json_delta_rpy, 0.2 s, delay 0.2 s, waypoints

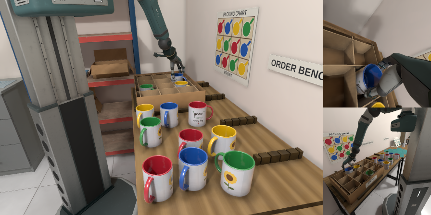R 131 641 122, 11 0 -99, -2 100 -1, 72, tips 15 4 125, 21 92 126, 4 90 125. Base. Camera 818 -378 442, -58 71 -41, 79 62 -5

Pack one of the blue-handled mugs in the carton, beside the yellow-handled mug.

{"arm": {"position": {"x": 0.0, "y": 0.2, "z": -22.4}, "rotation": {"roll": 0.3, "pitch": 0.3, "yaw": -0.9}, "grip": 0.60, "thumb": {"thumb_x": 1.8, "thumb_y": 39.8, "thumb_z": -6.3}, "index": {"index_x": -1.2, "index_y": -26.8, "index_z": -1.7}, "middle": {"middle_x": 0.2, "middle_y": -13.6, "middle_z": -1.8}}, "base": {"forward": -0.5, "left": 0.0, "turn_left": 0.0}}
